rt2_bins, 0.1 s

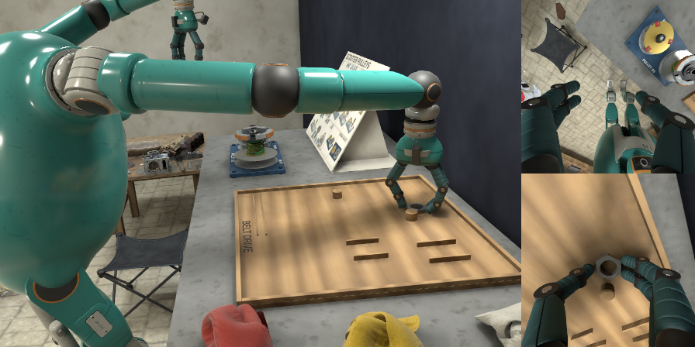R 507 -612 26, 0 0 -100, 40 -92 0, 38, tips 0 -29 145, 12 26 147, -12 27 146. L 484 147 284, -1 1 -100, 0 -100 -1, 79, tips 0 49 146, 12 -48 147, -12 -48 147. Base. Camera -317 -1100 441, 60 72 -34, 75 -66 -7

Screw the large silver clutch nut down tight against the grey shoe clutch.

0 128 128 128 128 128 128 195 128 129 128 128 127 128 128 128 128 128 128 128 128 128 128 94 128 128 128 128 128 128 128 128 128 128 128 128
